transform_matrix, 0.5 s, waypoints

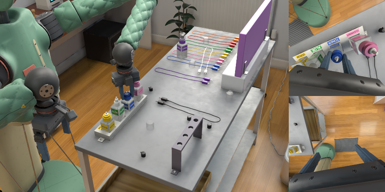R 523 -444 287, 0 0 -100, 0 -100 0, 110. L 525 88 95, 0 0 -100, 73 68 0, 34. Base. Camera 1051 -1091 998, -29 76 -58, 95 32 -4
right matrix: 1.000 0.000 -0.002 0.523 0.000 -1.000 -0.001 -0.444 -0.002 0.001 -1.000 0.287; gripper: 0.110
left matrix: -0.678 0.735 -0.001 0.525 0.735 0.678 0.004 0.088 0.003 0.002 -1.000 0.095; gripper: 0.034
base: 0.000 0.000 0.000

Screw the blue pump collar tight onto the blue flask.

right matrix: 1.000 0.000 -0.001 0.523 0.000 -1.000 -0.002 -0.444 -0.001 0.002 -1.000 0.287
left matrix: -0.377 0.926 -0.001 0.526 0.926 0.377 0.004 0.088 0.004 0.001 -1.000 0.094; gripper: 0.025
